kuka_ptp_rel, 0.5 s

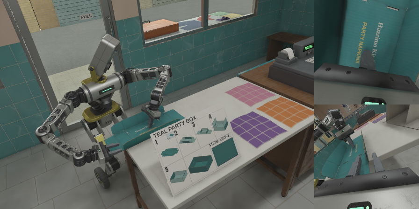R joints 73 58 -83 78 -13 59 -80, 527 -188 888, 18 97 -17, 94 -22 -25, 33. L joints 102 34 -100 92 113 -71 -45, 468 73 857, -4 -34 -94, -99 14 -1, 0. Torso joints 268. Base. Camera 1429 -540 1732, -69 49 -54, 63 77 -10

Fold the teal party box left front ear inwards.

R: PTP_REL {A1 10.95, A2 2.62, A3 -8.65, A4 7.53, A5 -12.17, A6 -10.54, A7 25.69}
R: GRIP(25.8)
